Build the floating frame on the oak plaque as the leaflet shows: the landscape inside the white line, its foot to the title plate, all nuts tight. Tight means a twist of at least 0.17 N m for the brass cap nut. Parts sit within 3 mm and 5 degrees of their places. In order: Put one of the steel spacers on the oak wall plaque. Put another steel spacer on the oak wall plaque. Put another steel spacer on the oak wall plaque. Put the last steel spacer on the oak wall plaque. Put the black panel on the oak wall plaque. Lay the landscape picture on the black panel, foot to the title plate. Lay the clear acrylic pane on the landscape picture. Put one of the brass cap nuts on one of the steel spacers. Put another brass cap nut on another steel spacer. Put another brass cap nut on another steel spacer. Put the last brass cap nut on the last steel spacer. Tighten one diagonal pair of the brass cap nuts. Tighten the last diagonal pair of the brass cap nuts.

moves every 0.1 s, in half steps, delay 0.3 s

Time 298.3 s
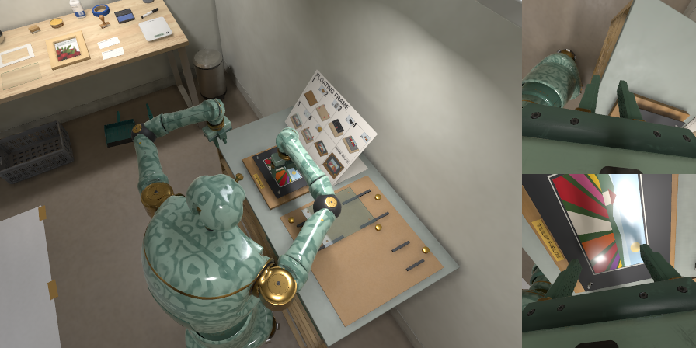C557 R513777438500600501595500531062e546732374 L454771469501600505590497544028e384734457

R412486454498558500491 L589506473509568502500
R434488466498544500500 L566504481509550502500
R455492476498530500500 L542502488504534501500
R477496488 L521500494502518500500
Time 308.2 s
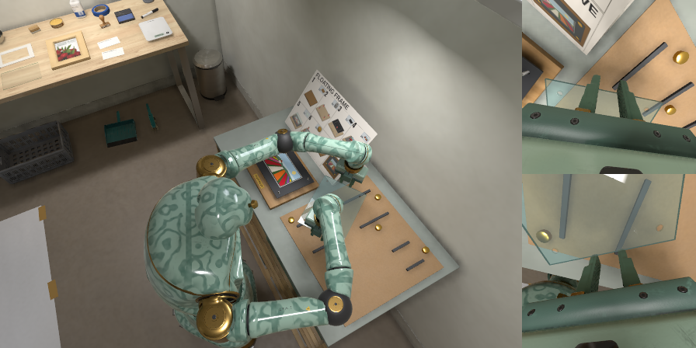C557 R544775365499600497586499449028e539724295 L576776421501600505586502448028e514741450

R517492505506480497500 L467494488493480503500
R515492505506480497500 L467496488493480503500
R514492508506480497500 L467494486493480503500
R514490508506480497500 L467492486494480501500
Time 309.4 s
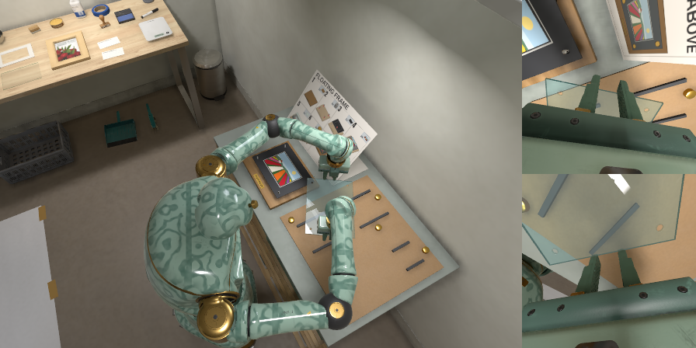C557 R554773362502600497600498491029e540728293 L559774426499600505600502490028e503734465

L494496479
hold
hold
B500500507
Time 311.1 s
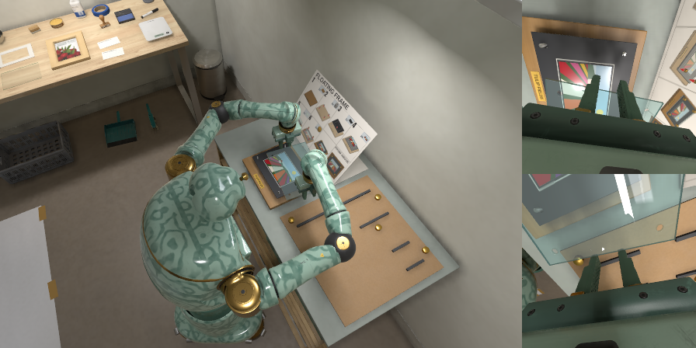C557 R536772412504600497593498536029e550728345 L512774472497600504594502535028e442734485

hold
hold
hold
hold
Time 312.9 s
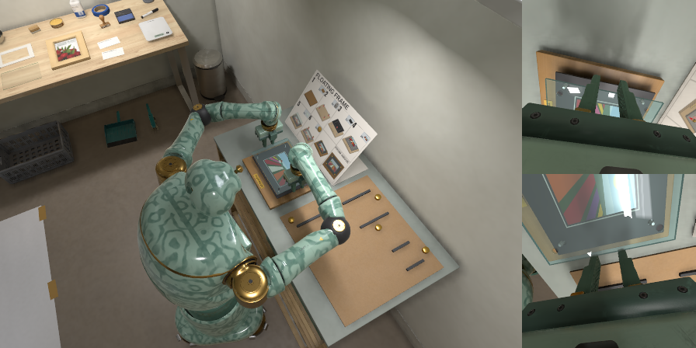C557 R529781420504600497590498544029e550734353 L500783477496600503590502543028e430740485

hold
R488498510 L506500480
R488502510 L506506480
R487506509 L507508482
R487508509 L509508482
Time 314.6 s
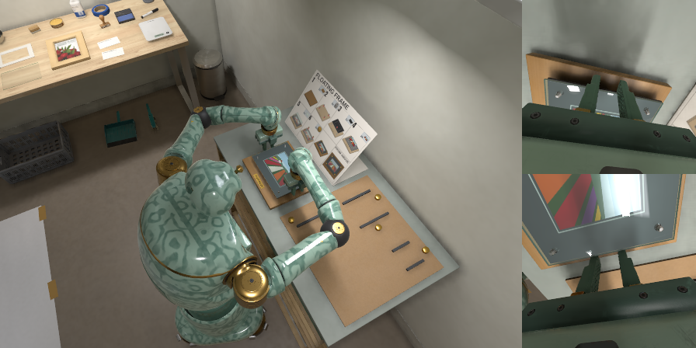C557 R529786420504600498590498544028e550738352 L499788477496600503590502544028e430743485

R502464491 L485452509500498500500
R501454496500500502500 L472438512500494498500
R500458500503500504500 L441444521500484498500
R498470500505500505500 L412462529498476498500
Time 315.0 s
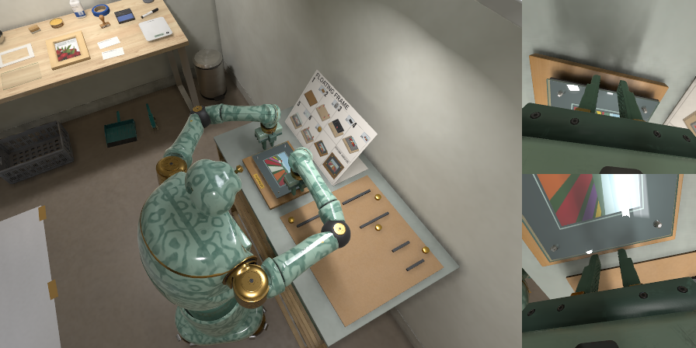C557 R530783419503600498590498544028e551735351 L499784479496600503590502544028e429739486

R496484501 L398474534497472496500
R498494500500500502500 L399476536497472496500
L406478532498474498500
L420482528496478499500
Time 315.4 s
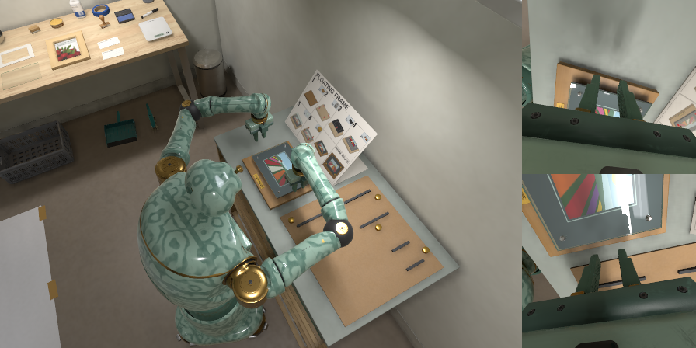C557 R530775418501600500590499544028e551731350 L485774484498600502583500555028e412733488

L439486522498482500500
L460490514498488500500
L479496506
hold
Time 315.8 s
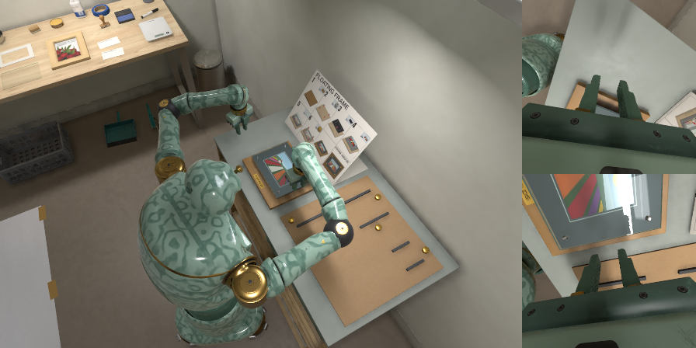C557 R530775419500600500590500544028e551731350 L467770490501600500572499569028e395731485

hold
hold
B500500502
B498498509
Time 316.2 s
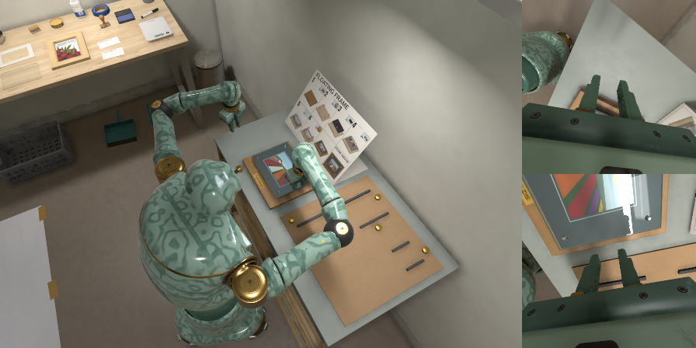C557 R530775419500600500590500544028e551731350 L463769492501600500570500572028e393731485

B496495519
B495493529
B494491539
B492489548
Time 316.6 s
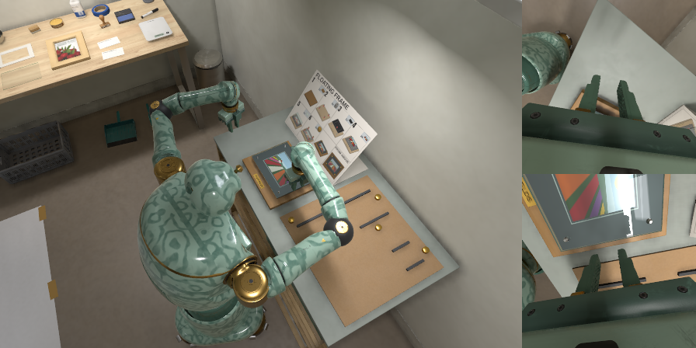C557 R528775420500600500588500547028e551731352 L459769491500600499568500573028e389731483

B490487557
B489485564
B488483570
R500498498 B488482575
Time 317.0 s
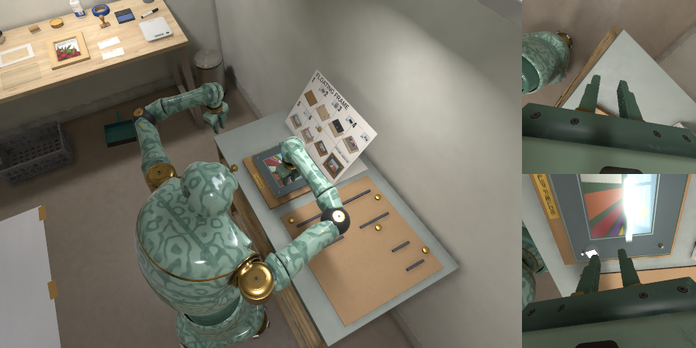C557 R519775426500600500583500556028e550731360 L443769489500600499559500581028e376731475

R500498498 B487481579
B487481582
B486481583
B486481583
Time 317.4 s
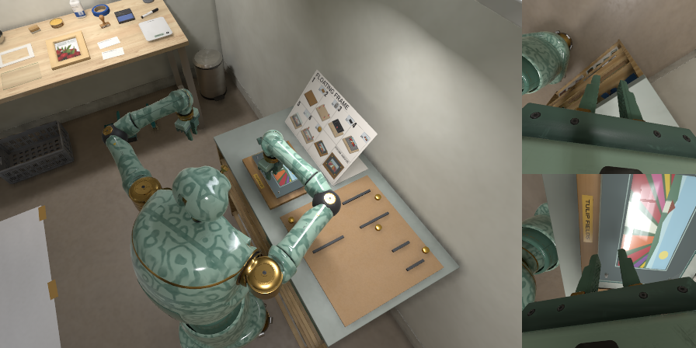C557 R500775434500600500569500572028e545731376 L413769480501600500541500591028e352731453

B487481581
B487481578
L502498500 B488482574
B489484569
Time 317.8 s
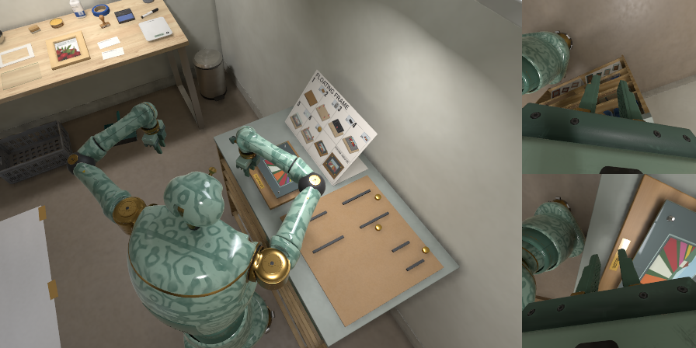C557 R474775439500600500547500588028e532731397 L378769460501600500515500599028e325731413

B490485563
B490487555
B492489546
B494492536
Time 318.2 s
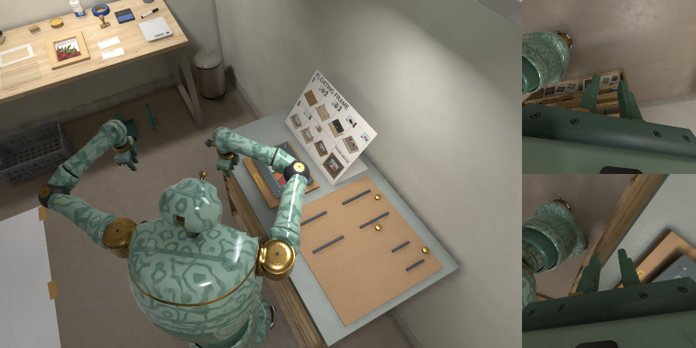C557 R455775438500600500528500596028e520731408 L356769439501600500494500600028e314731382

B495494527
B497496517
hold
hold
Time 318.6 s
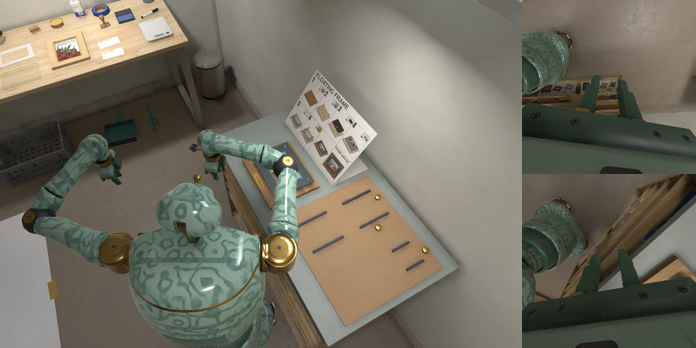C557 R444775436500600500517500599028e513731413 L346769425501600500483500599028e310731364

hold
hold
R504498497
R522500496500504500500
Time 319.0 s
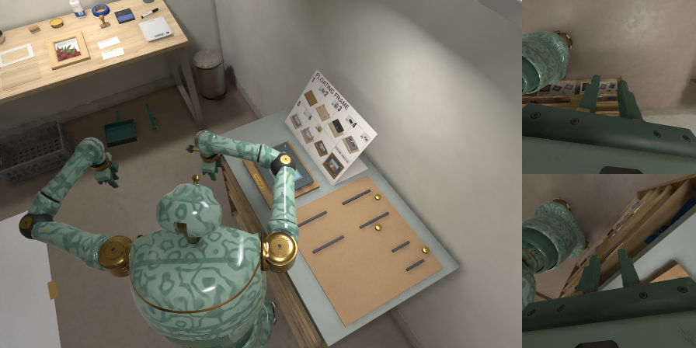C557 R443775436500600500516500599028e512731414 L346769424501600500482500598028e310731362

R546500493500508500504
R577500489500514500500
R601500487500520500500
R619500485500522500500
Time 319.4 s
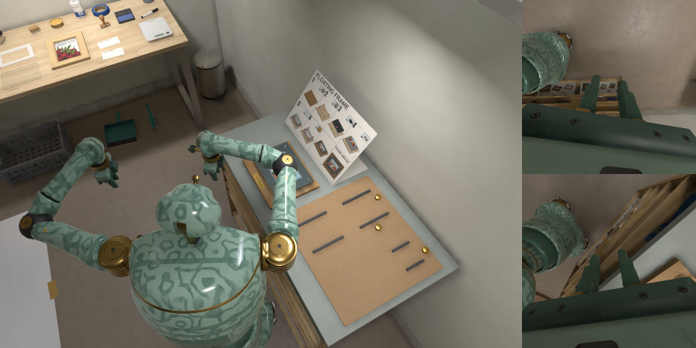C557 R448775435500600501518499598032e517730413 L345769424501600500482500598028e310731362

R629500484498524498500e613502454
R633502481498524498500
R631502481498524498500
R631502483500524498500
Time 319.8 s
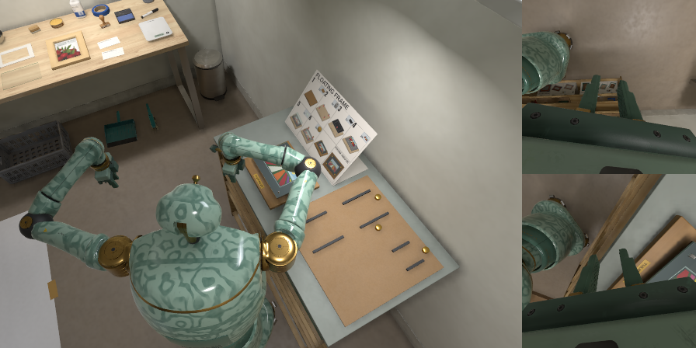C557 R468775433499600501531499595032e533730409 L346769424501600500482500598028e310731362

R631500483500526498504
R633502483498526498500
R633502483498524498500
R631502483500524500500
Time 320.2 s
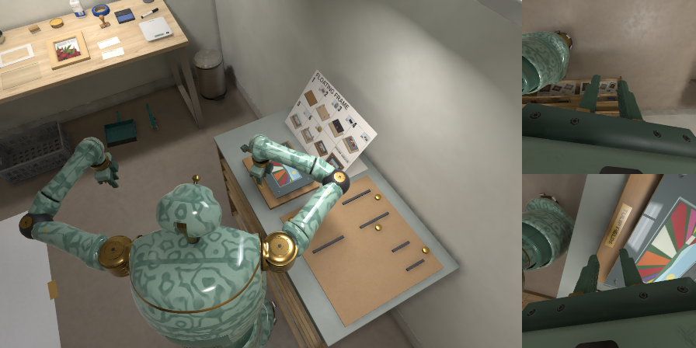C557 R499776429500600501550499587032e561730391 L346769424501600500482500598028e310731362

R631500483500524500500
R633500483500524498500
R633502483500524498500
R631502483500526498500
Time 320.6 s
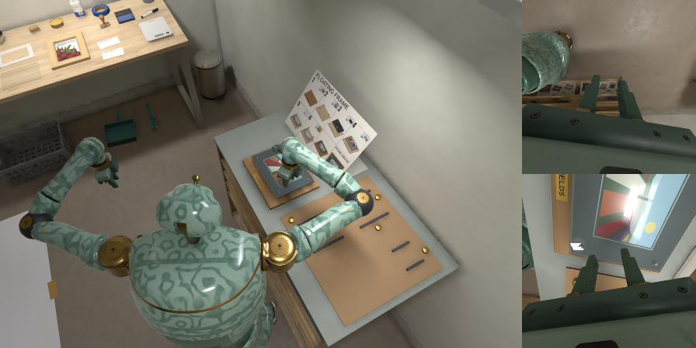C557 R527776425499600501564500577036e575731371 L346769424501600500482500598028e310731362

R632500485500526498500
R632500485500524498505
R631502483500524498503
R631502483500524498500
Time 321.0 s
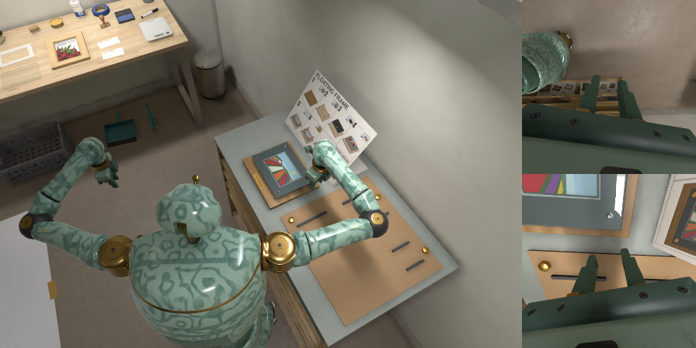C557 R554777422500600501577500564036e581732355 L346769424501600500482500598028e310731362

R634502485500524498500
R634506485500524498500
R631512483500524498500
R619518485502524498500
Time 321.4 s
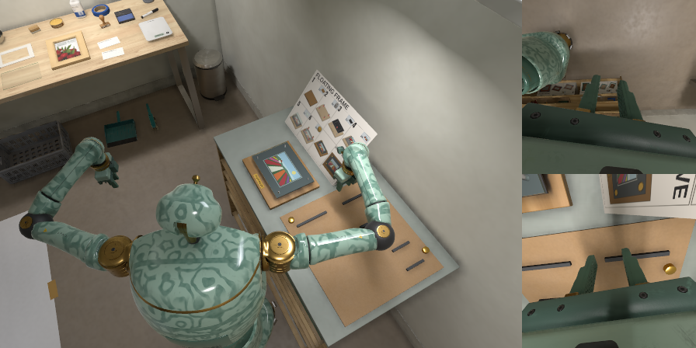C557 R582777418500600500587500549039e582731347 L346769423501600500482500598028e310731362

R606522488502520498500
R580520491500514498500
R554514494500510498500
R526506497
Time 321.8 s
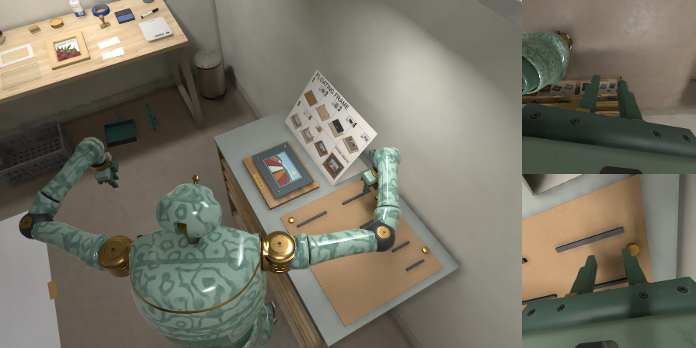C557 R605780415499600500593501536039e582732347 L346769424501600500482500598028e310731362

hold
R500500500
hold
hold
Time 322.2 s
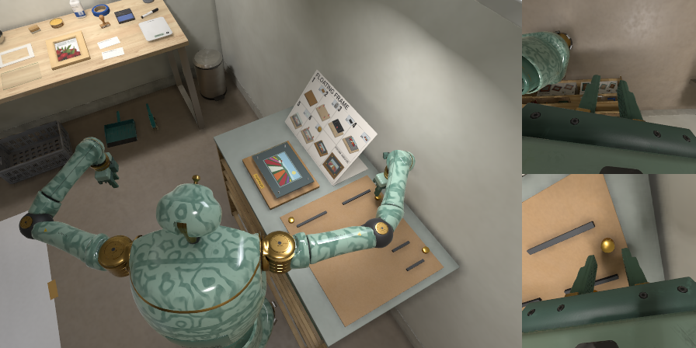C557 R614783414500600500595500530039e582732350 L346769424501600500482500598028e310731362

R500500500
R500506500
R498520502
R496534503
R496540503
R498536500
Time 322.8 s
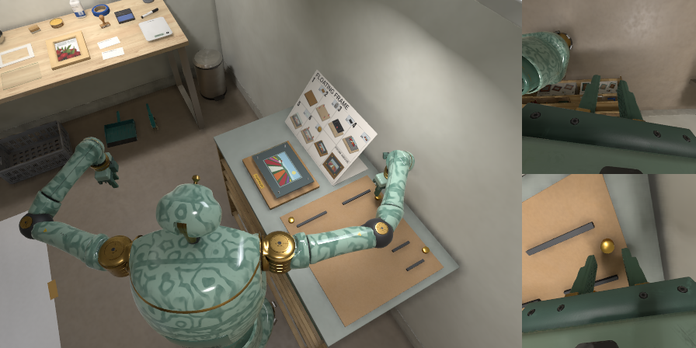C557 R614784414500600500595500530039e582733350 L346769424501600500482500598028e310731362

R498528500
R500516500
R500506500
hold
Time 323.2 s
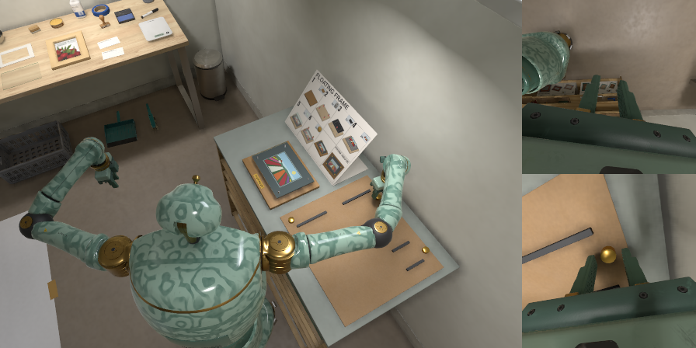C557 R614792415500600500595500530039e582734350 L346769424501600500482500598028e310731362

hold
R500498498500502500461
hold
R500500500
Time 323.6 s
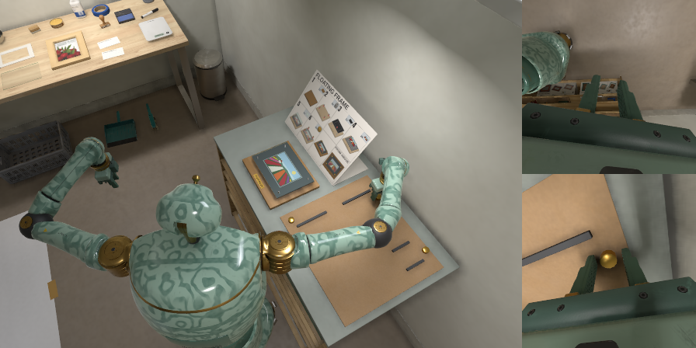C557 R614793415500600500595500530039e582734350 L346769424501600500482500598028e310731362

hold
hold
hold
hold
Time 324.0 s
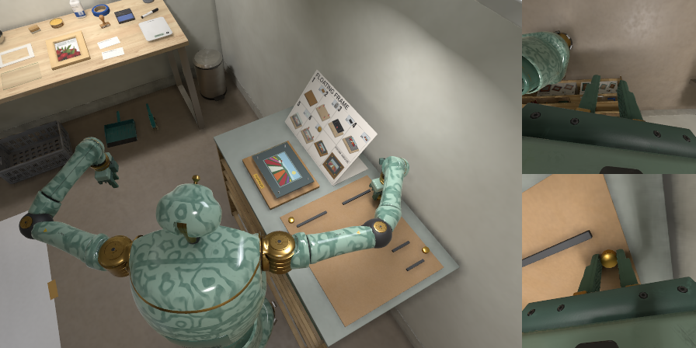C557 R614793415500600500596500529024e582734350 L346769424501600500482500598028e310731362

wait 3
R498478500
R496456501500494500500
R484430503500474500500
R467420508500448502500
R448442514500418500500
R432474517500394500500
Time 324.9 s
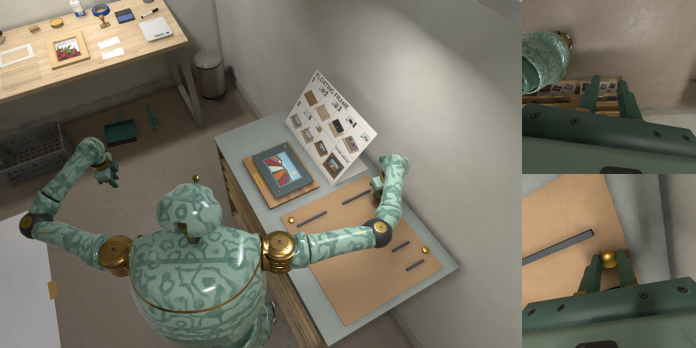C557 R613788415500600500594500533024e582733350 L346769424501600500482500598028e310731362

R424494519500384502500
R424498519500382502500
R424500517500382502500
R424500517500382502500
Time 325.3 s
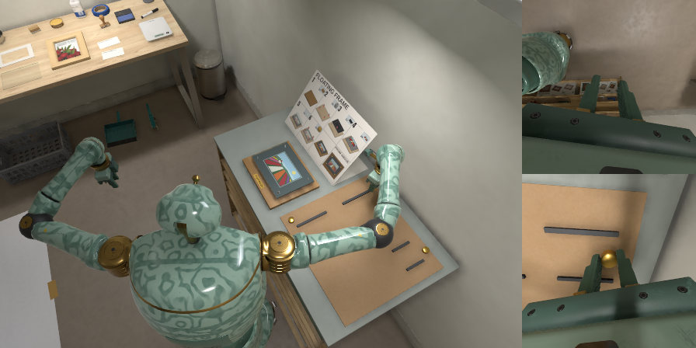C557 R603778418501600500565499576024e582732349 L346769424501600500482500598028e310731362

R422498519500382502500e499498515
R422498519500382502500e497494519
R424498519500384502500e494500523
R426500518500384502500
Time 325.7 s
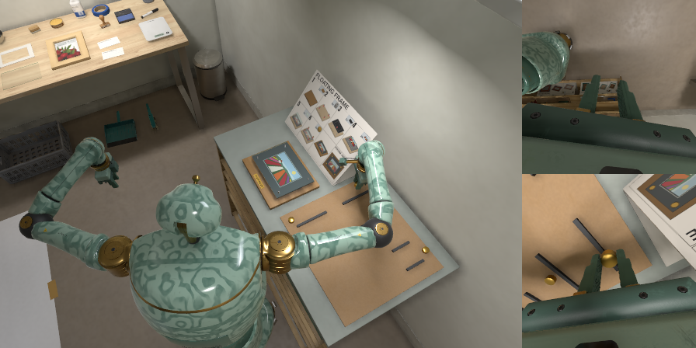C557 R588778422500600500485500599024e582733350 L346769424501600500482500598028e310731362

R426500518500384502500
R424500519500382502500
R424500519500382502500
R424500519500384502500
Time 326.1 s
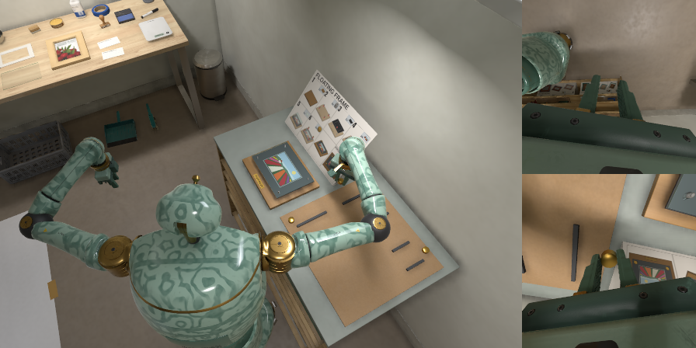C557 R571778426500600500415500553024e581733355 L346769424501600500482500598028e310731362

R430498517500390502500
R436498514500398502500e485506538
R451498511500422502500
R467498508500448502500
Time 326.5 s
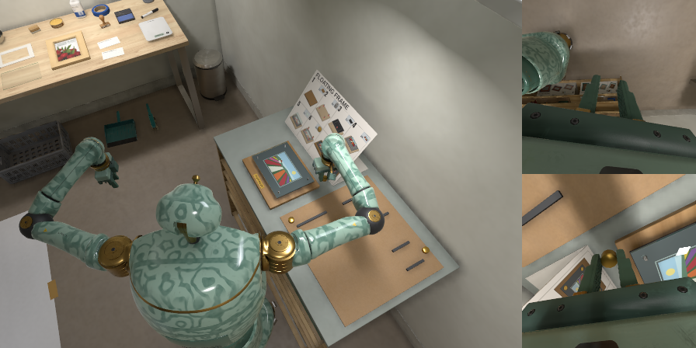C557 R555778430501600500405501470024e578735363 L346769424501600500482500598028e310731362

R484500503500474502500
R494500499
hold
R500498498500500500500
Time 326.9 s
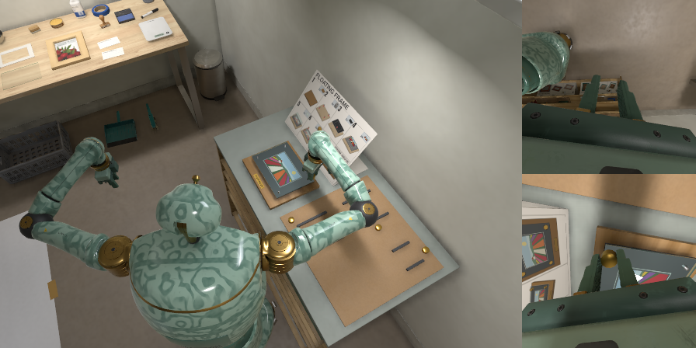C557 R544778433500600500439500420024e575737370 L346769424501600500482500598028e310731362

R500500500
R494504501
R488510502
R486514503
R490514502
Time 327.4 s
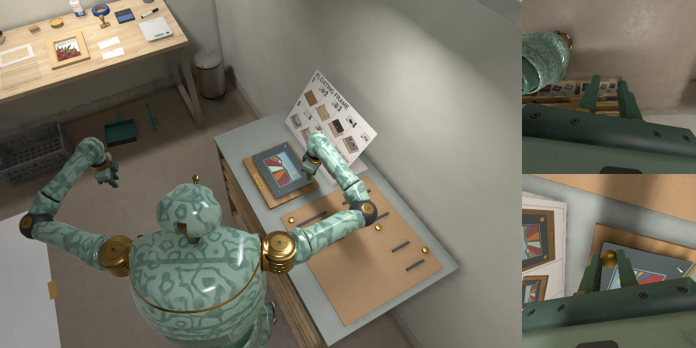C557 R544778433500600500441500420024e575737370 L346769424501600500482500598028e310731362

R496508501
hold
R500500500
hold
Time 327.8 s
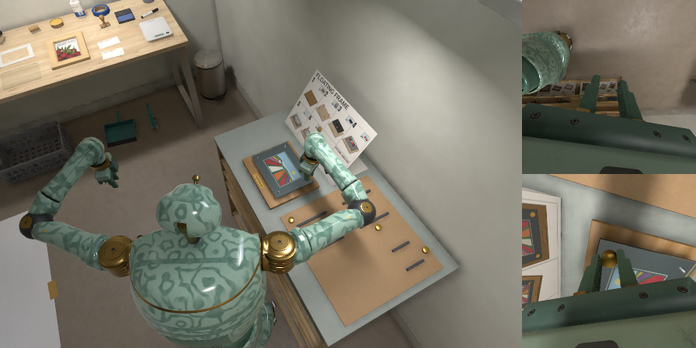C557 R542781434500600500441500420024e574738371 L346769424501600500482500598028e310731362

hold
R500500500
R500502500
R500506498
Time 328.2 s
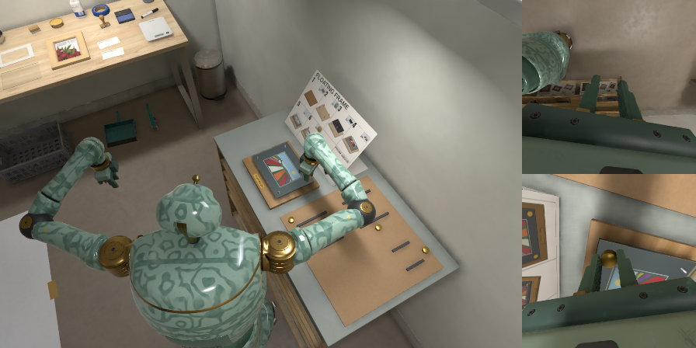C557 R541781434500600500441500420024e574738371 L346769424501600500482500598028e310731362

R500508498
R500508498
R500510500
hold
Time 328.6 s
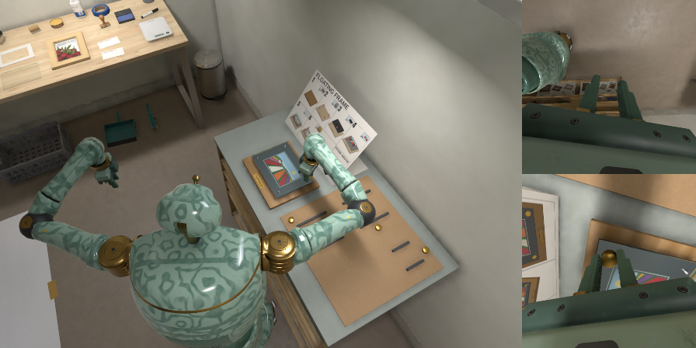C557 R541782434500600500441500420024e574739371 L346769424501600500482500598028e310731362

R500500500
hold
hold
hold
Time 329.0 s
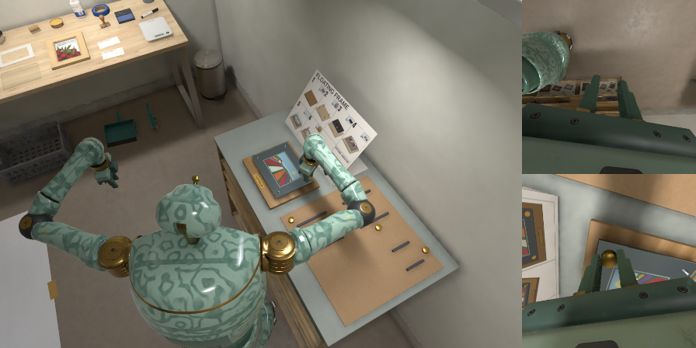C557 R541782434500600500441500420024e574739371 L346769423501600500482500598028e310731362

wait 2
R500500500500548500500
R500500500500598500500
R500500500500618498500
R500500500500620498500
